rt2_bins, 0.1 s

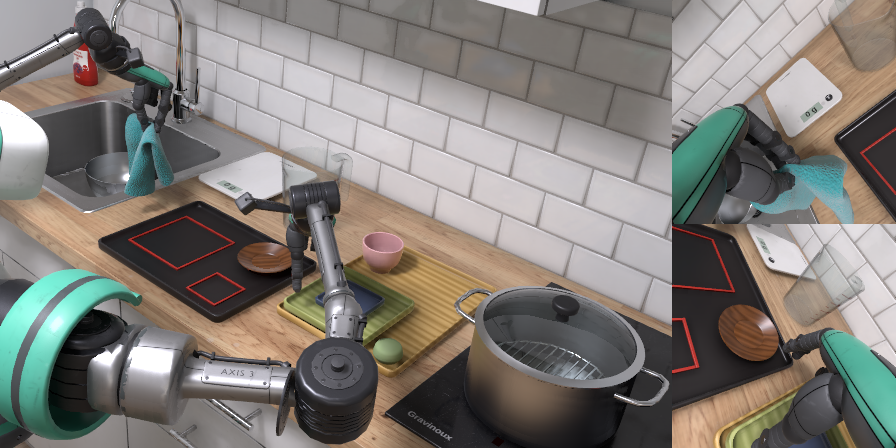R 546 -259 67, 8 4 -100, 89 45 9, 96, tips 15 -12 123, 24 106 124, 6 106 125, -10 40 66, -21 39 60. L 664 123 185, 0 0 -100, -94 35 0, 2, tips 9 -34 124, 23 -49 125, 5 -54 125, -10 -43 56, -22 -42 51. Base. Camera -488 -756 779, 81 34 -48, 43 -90 8

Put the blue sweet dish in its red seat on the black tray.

0 128 121 129 127 129 142 1 128 128 128 128 128 128 128 128 128 128 128 128 128 128 128 128 128 128 128 128 128 254 128 128 128 128 128 128 128 128 128 128 128 128 128 128 128 128 128 128
